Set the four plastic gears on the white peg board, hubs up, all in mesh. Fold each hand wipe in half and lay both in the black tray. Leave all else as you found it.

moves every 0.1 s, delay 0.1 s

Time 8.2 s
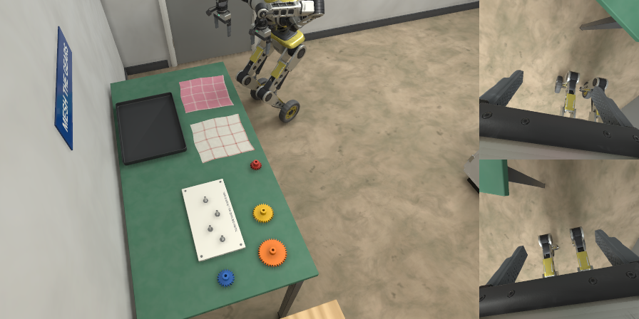C553 R478789708500600500436500577110e454744775 L532777647500600500436500577110e603727661

hold
R500498500 L500498500
R500493500e500493500 L500493500e500493500
R500485500e500485500 L500485500e500485500
R500479500e500480500 L500479500e500480500
R500475500e501478500 L500475500e500478501
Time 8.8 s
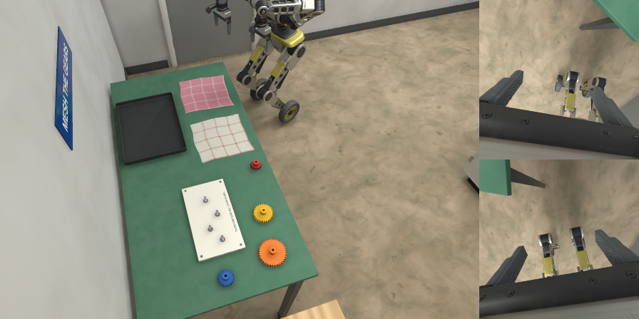C553 R478785708500600500436500577110e454740775 L532772647500600500436500577110e602723661

R500476500e501478500 L500475500e500478501
R500479500e500479500 L500478500e500479500
R500479500e500479500 L500479500e500479500
R500479500e500479500 L500480500e500479500
R500480500e500480500 L500481500e500480500
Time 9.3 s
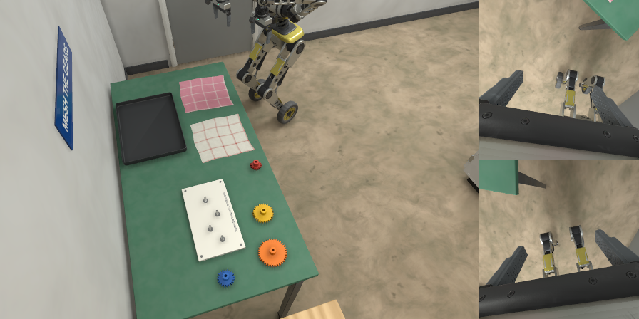C553 R478772708500600500436500577110e454728775 L532759647500600500436500577110e602711661

R500482500e500481500 L500482500e500481500
R500482500e500481500 L500481500e500481500
R500480500e500480500 L500480500e500480500
R500480500e500480500 L500480500e500480500
R500483500e499481500 L500484500e500481499
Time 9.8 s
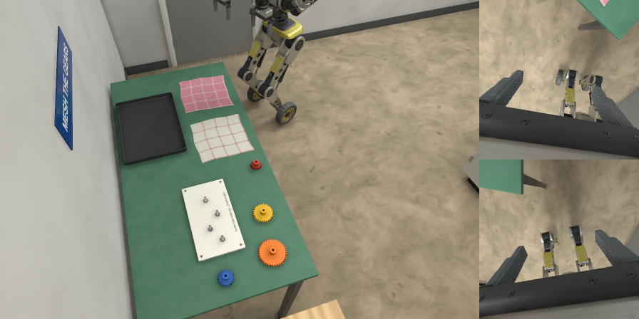C553 R478761708500600500436500577110e454717775 L532749647500600500436500577110e602700661

R500490500e498485500 L500490500e501485498
hold
hold
hold
R500498500
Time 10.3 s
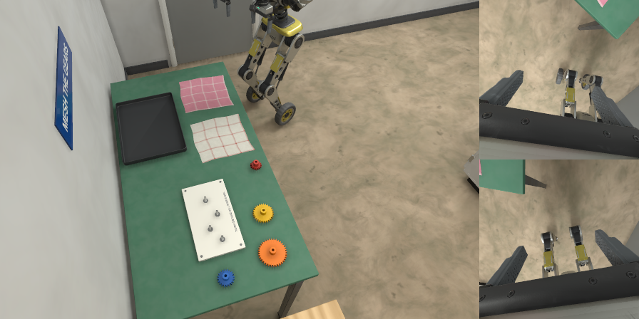C553 R478758708500600500436500577110e454712775 L532745647500600500436500577110e603694661

hold
hold
L502499499
L505499496
L510500493499499500500e509501502
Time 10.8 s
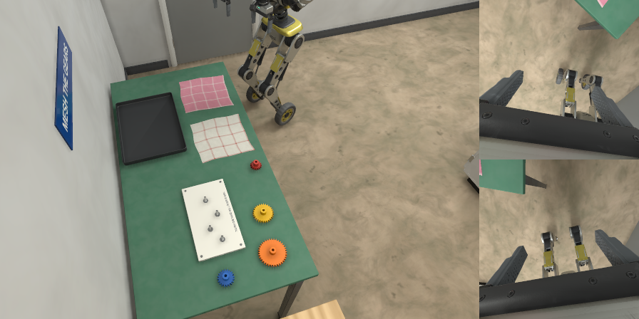C553 R478757708500600500436500577110e454712775 L533745646500600500436500577110e603695661

L515501490e514502503
L520502488499499501500e518505502
L524503485e521507502
L527505484499500501500e523508503
L530508485e526511503
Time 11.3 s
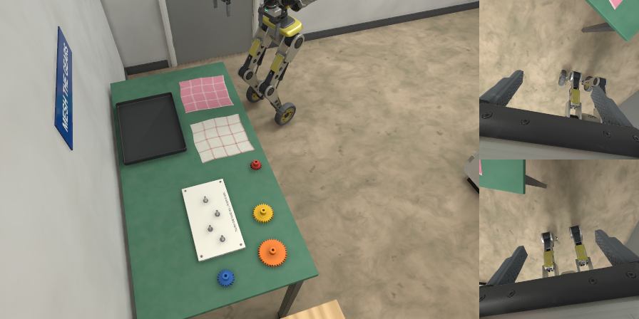C553 R478757708500600500436500577110e454712775 L543746640499600498435500576110e611697662

L532511486500501501500e528515503
L533514488501502501500e528519503
L532519491502504501500e527522502
L528523493503505502500e526525501
L524527497504507502500e523529499
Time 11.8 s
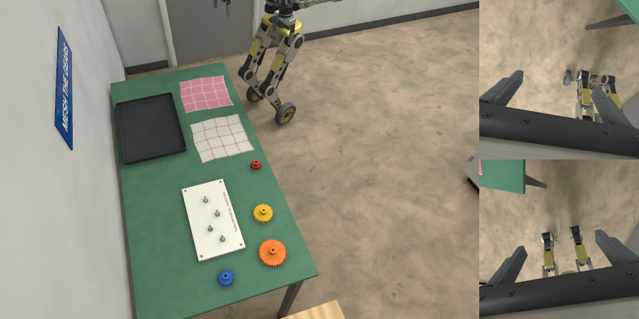C553 R478757708500600500436500577110e454712775 L560754633495600501438497579110e626706663

L519530501504510502500e520532498
L512532504504512503500e516534496
L505534508504514503500e511536494
L498534512504517503500e505536492
L491533515504520503500e499536489
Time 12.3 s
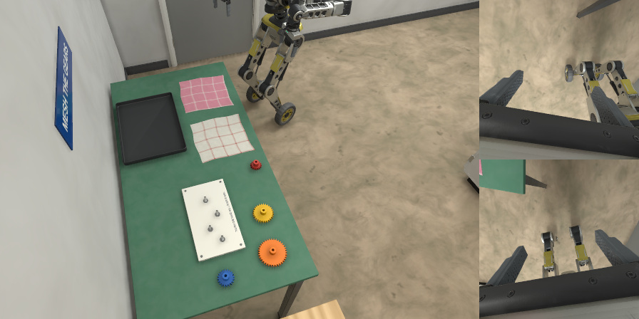C553 R478757708500600500436500577110e454711775 L567772635490599510458487590110e636725661

L485530517503521503500e494535487
L480527519501523503500e490532485
L477523520500525503500
L475519521499526503500e480525484
Re500499501 L475516521498525502500e478519485
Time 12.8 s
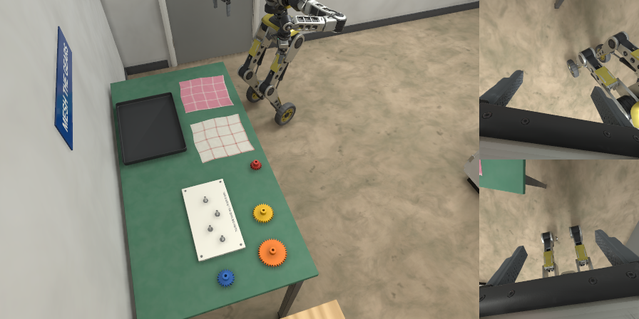C553 R478757708500600500436500577110e454712775 L557787645491598517501483598110e632743654

L475512520497525502500e476512485
L475509520496526502500e475510486
L478507519495525501500e474505487
L482505516494523500500e477503489
L484503514494520500500e478501491
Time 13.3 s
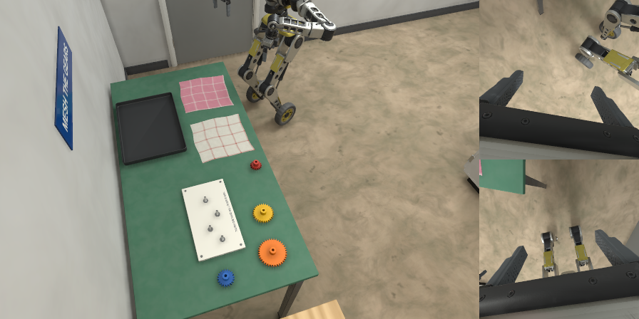C553 R478757708500600500436500577110e454711776 L544792656496599513547490588110e619750647

L486502512494518500500e480498492
L488501510494516500500e483495493
L491500508495514500500e486495495
L494499506496511499500e489496496
L495500504497508499500e490497497
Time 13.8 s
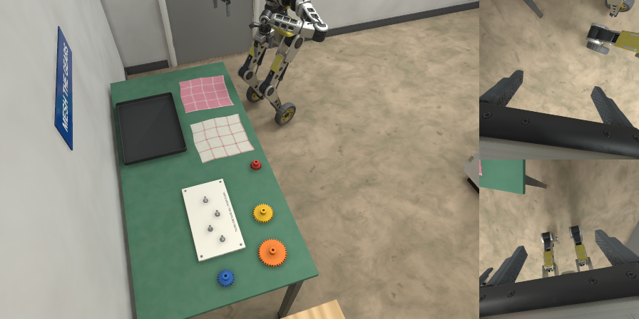C553 R478757708500600500436500577110e454711776 L538793662499600503572499569110e608749643

L496500503498505500500
L498500502499503500500
hold
hold
R495505507500504500460 L492500507500499500460
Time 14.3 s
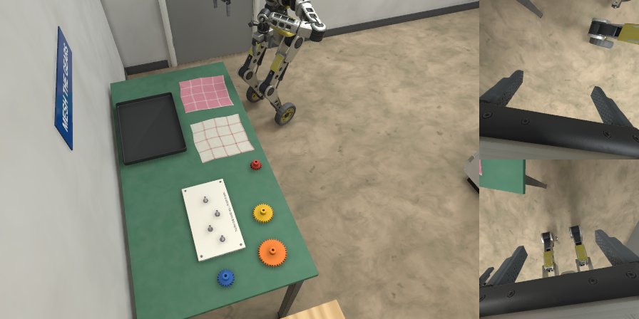C553 R478757708500600500436500577110e454711776 L536793663500600500577500564110e605748642

R490509514500509500460 L481501516500499500460
R484514521500513500461 L470501525500500500460
R482517526500517500500 L464500530
R481519528500518500500 L462500534
R479519529500518500500 L463501538500500500460e444500505
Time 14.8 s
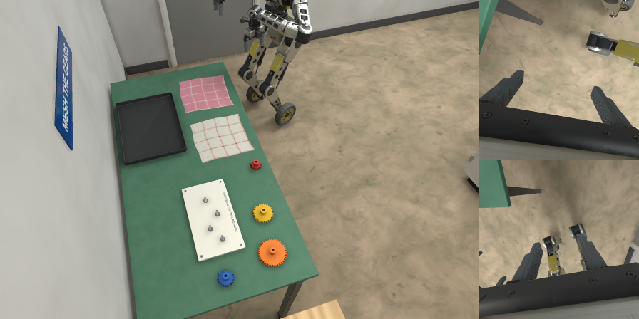C553 R471764718500600500455500589056e450714785 L523793675500600500577500564092e588750640

R479519529500519500500 L466501541500500501479
R480518529500519500500 L470501544500500501500
R480519529500518500500 L476501547
R479519528500518500500e499509532 L481501549
R479519528500519500500 L487501550
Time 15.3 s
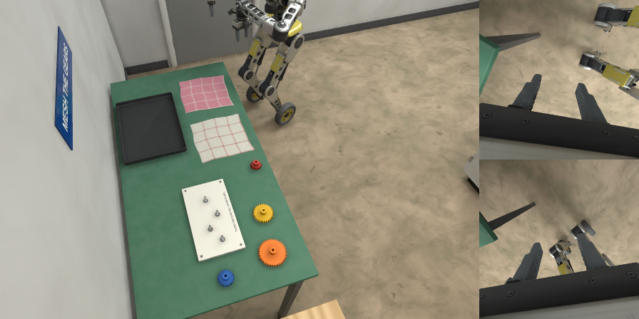C553 R460775734500600500488500599056e446721803 L506794699500600500576500564056e558750646

R480518529500519500500 L492501552
R480519529500518500500 L498501553
R479519529501518500500 L504501552
R480519529501519500500 L508501549
R480519528500519500500 L510500545
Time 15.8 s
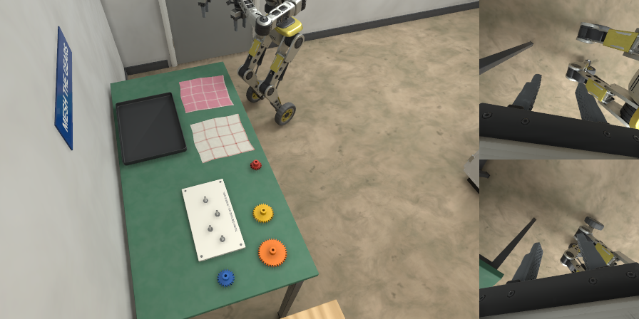C553 R448785750500600500524500597056e447728821 L505795727500600499576501564056e536751661

R480518527500518500500 L509500535
R482516526500516500500 L506500523
R486512519500512500500 L503500511e495498506
R491509513500508501500 Le499497501
R495505506501504501500
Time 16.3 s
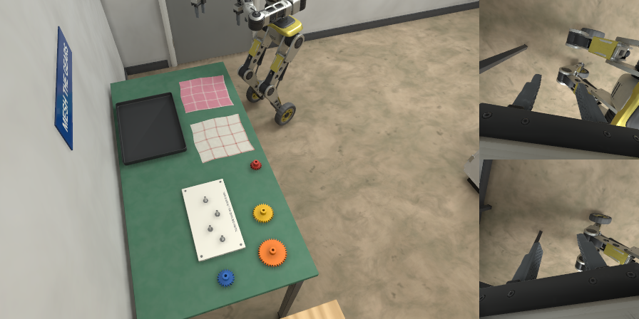C553 R439794763500600500551500586056e451735834 L508795741500600500576501565056e526750672

hold
R500499500500500500500
hold
hold
B502500504
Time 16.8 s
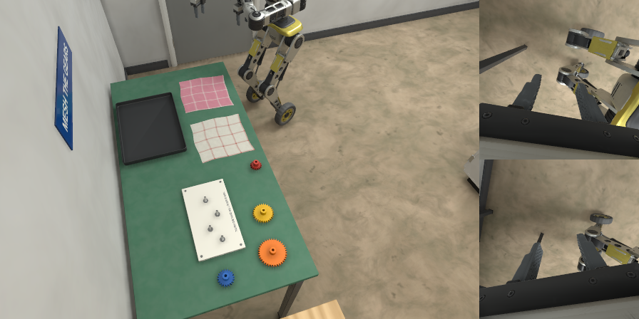C553 R438794764500600500553500585056e452736835 L508795741500600500576500564056e526750672

B504500512
B508500521
R500500499 B511500529
L500501499 B514501536
R500501499 L500501499500499500500 B516501543
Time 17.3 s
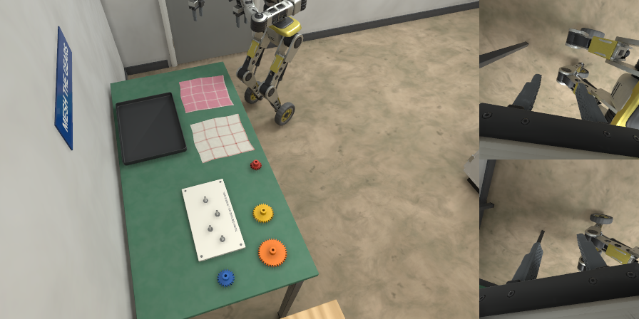C553 R436794753500600500547500588056e445736827 L507795735500600500572500570056e530750668

B519501551
R500500499 B522501557
B524501563
B526501568
B527502572
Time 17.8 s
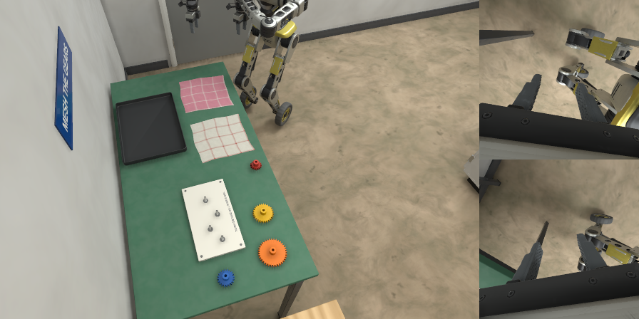C553 R433794717500600500527500596056e427736794 L507795715500600500554500584056e542750655

B528502575
B529502578
B530502580
B531503581
B531503581
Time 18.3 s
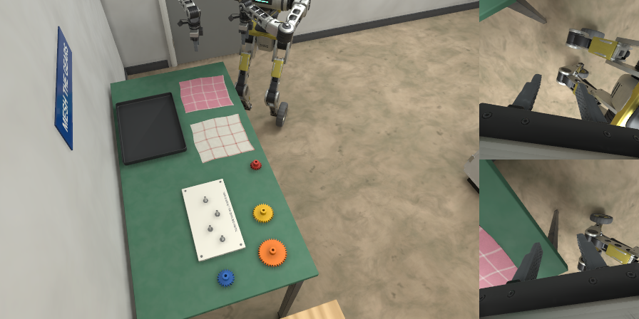C553 R442794670500600500497500600056e414736742 L513795689500600500527500596056e564750643

B530502581
R500500500 B529502579
B529502576
B528502573
B526502569
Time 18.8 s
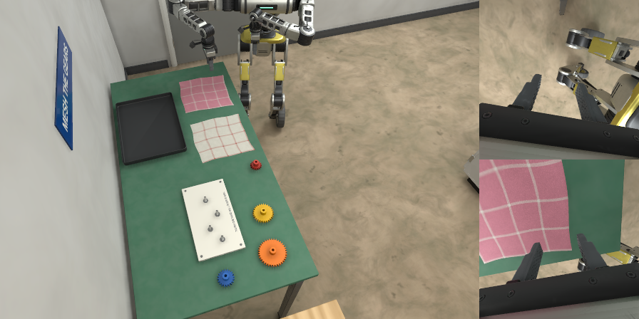C553 R465794626500600500468500595056e417736686 L527795666500600500497500600056e590750637

B524501563
B521501558
B519501552
B517501545
B514500537
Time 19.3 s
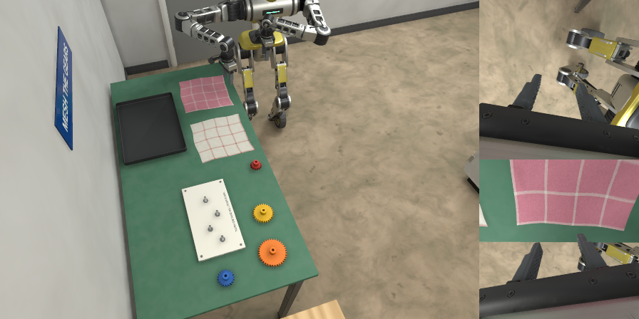C553 R491794599500600500447500585056e431736645 L542795652500600500475500597056e610750638

R499500500 B511500530
R499500501 B508500522
B505500513
R499500501 B503500505
B504500501
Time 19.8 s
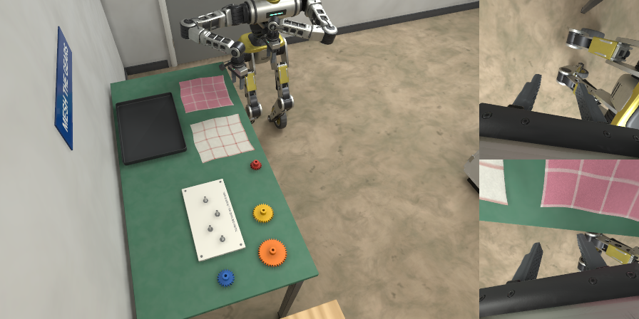C553 R502794591500600500440500580056e440736628 L548795647500600500467500594056e619750640

B508500499
L500500500 B514500499
B521500499
R500500499 B528500499
L500500499 B533500498
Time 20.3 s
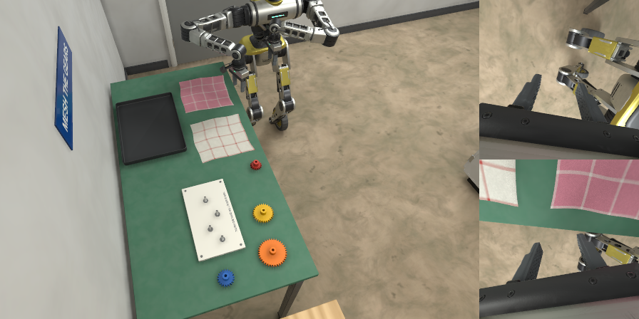C553 R503794584500600500440500580056e441736623 L550795640500600500467501594056e621750634

B538500498
B543500498
B548500498
B552500497
B556500497
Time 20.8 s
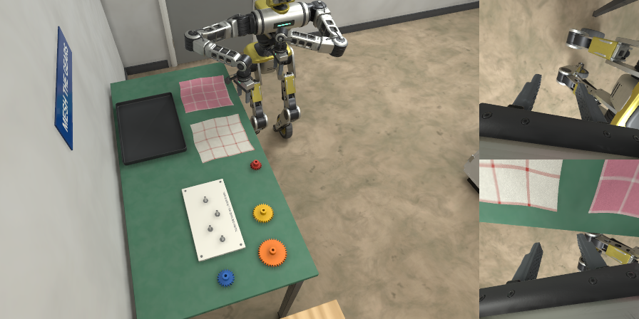C553 R510794562500600500441500581056e448736603 L557795618500600500468500595056e627750612

B560500497
B564500496
B566499496
B568499496
B570500496
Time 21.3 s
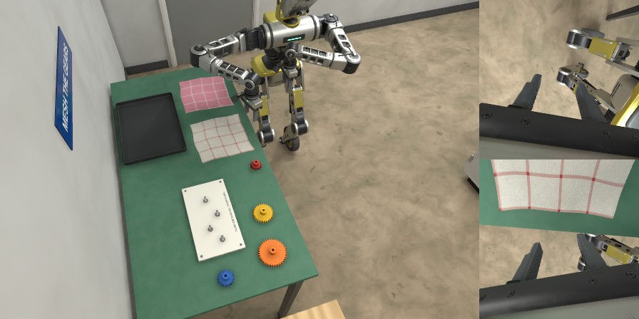C553 R519794530500600500442500581056e457736572 L567795585500600500469500595056e637750579

B571500496
B572500497
B572500497
B572500496
B571499496
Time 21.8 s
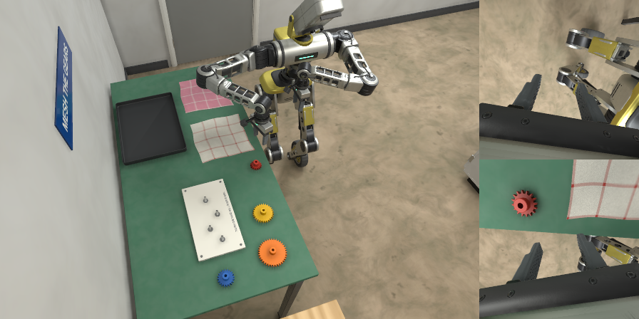C553 R529794492500600500443500582056e468736536 L578795547500600500470500595056e647750541

B570499496
B568500496
B566500496
B563500497
B559500497
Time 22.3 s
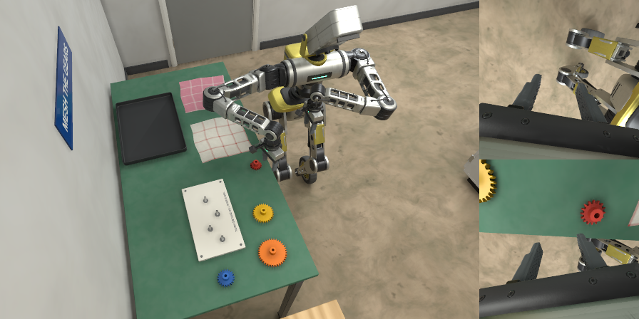C553 R538794457500600500444500583056e477736501 L588795511500600500472500596056e657750503

B555500497
B552500497
B547500497
B542500498
B537500498
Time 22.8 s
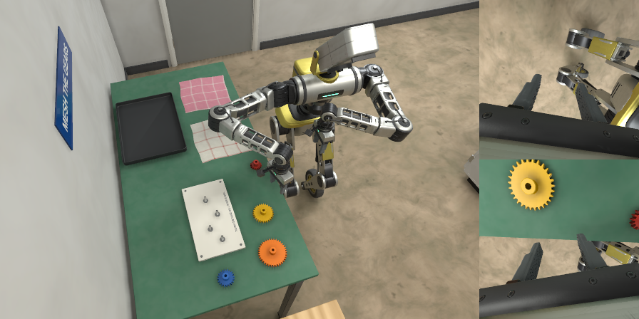C553 R544794430500600500445500584056e485736473 L595795483500600500473500596056e664750473

B532500498
B526500499
B520500499
B514500499
B508500500
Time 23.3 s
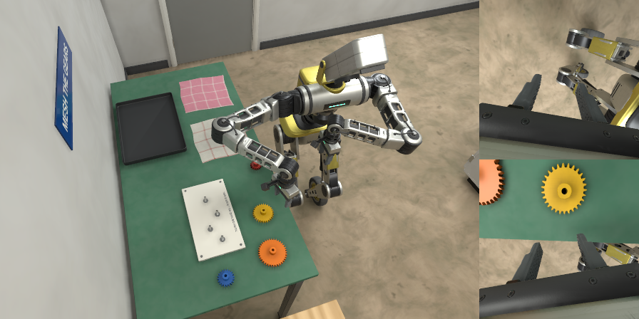C553 R547794415500600500446500584056e489736458 L598795469500600500473500596056e668750457

hold
hold
hold
hold
hold
B500500499
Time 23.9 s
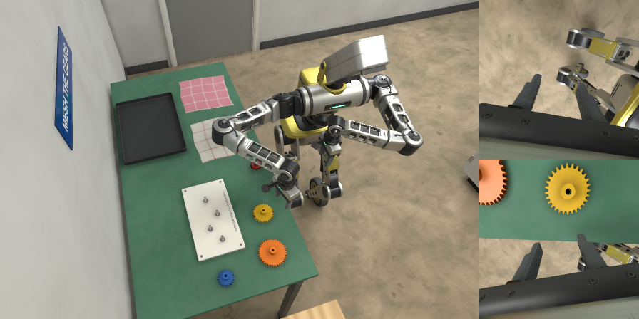C553 R548794414500600500446500584056e489736456 L598795468500600500473500596056e669750455

B501500494
B503500487
B506500479
B507500472
R499500500 B509500465
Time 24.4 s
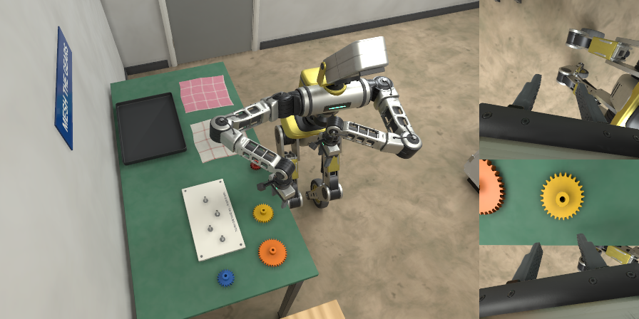C553 R543794415500600500450500586056e487736459 L596795466500600500478500598056e666750451

B510499458
B512499451
L499500500 B513499445
B514500440
B516499435
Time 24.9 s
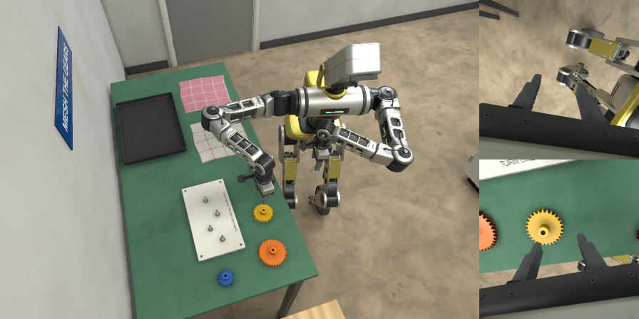C553 R524794421500600500466500594056e478736474 L586795462500600500496500600056e653750435

R500500501 B517499430
B518499426
B518499423
R500500500 B519498421
B520498419
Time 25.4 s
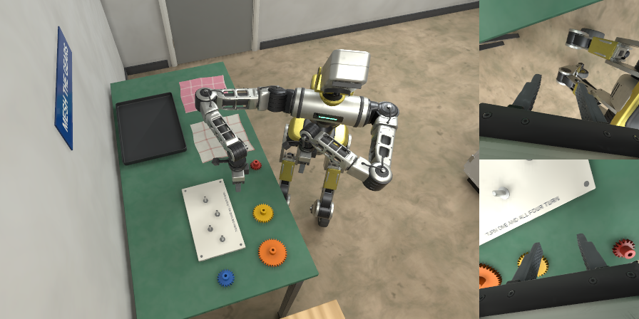C553 R500794437500600500494500600056e469736499 L570795458500600500524500597056e628750415

B520499418
B520499418
B519498418
B519498419
B519499421
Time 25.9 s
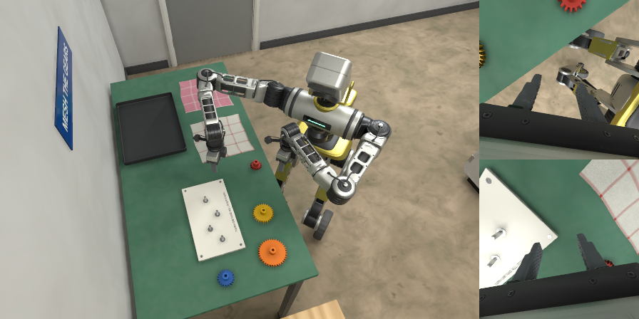C553 R478794462500600500525500597056e469736530 L551795460500600500553500585056e593750400

B519499424
B518499427
B517499430
B515499435
B514499440
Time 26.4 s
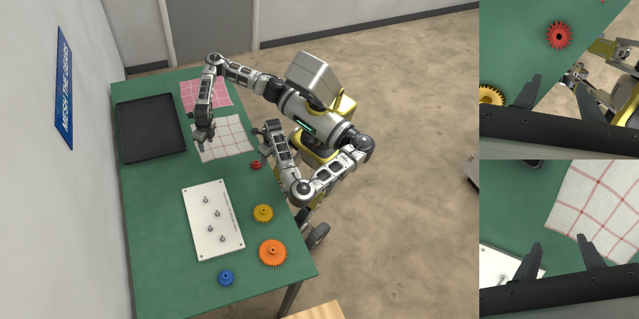C553 R466794488500600500551500586056e476736557 L536795466500600500574500567056e558750397

B513499445
B512499451
B510500458
R500500499 B508500465
B507500472
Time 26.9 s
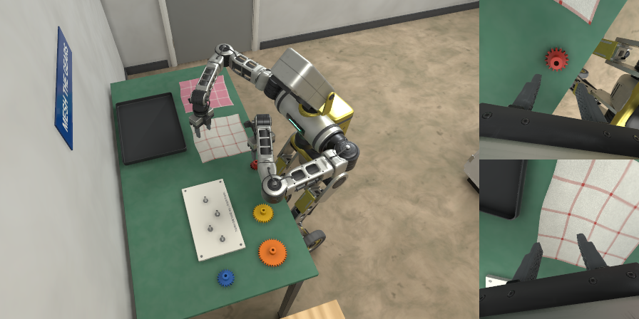C553 R462794508500600500566500575056e486736575 L527795473500600500586500551056e535750402

B505500480
B503500487
R500500499 L501500499
hold
hold
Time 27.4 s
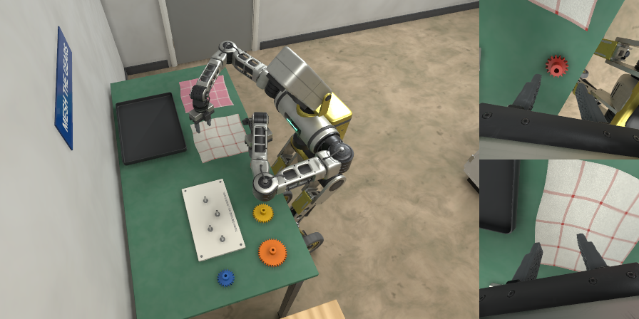C553 R461794513500600500570500571056e490736580 L524795475500600500589500547056e527750404

hold
hold
L499512499
L498525499
L497530499
L497530499
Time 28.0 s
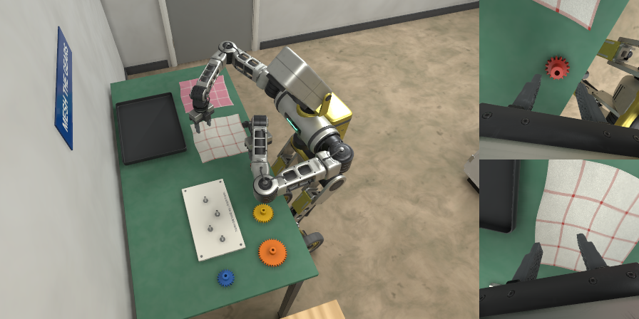C553 R461794513500600500570500571056e490736580 L524800475500600500588500547056e527753403

L499527499
L500521499500500500460
L500512500500500500460
L500504500500500500460
L500501501500500500476
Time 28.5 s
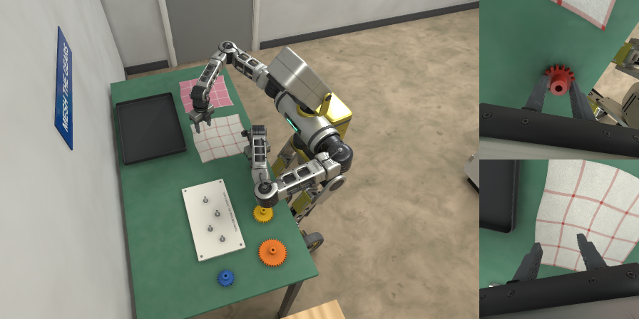C553 R461794513500600500570500571056e490736580 L523813474500600500588500547024e529759403

hold
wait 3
L500489499
L499476497
L496465491
L493462483
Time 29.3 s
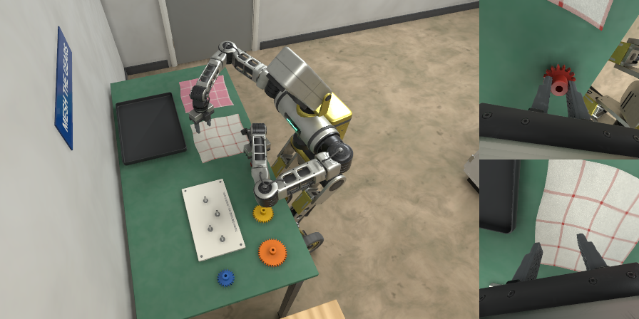C553 R461794513500600500570500571056e490736580 L523808474500600500588500547024e529757402

L487473469
L483488457
L481497452
L480499451
L480500451
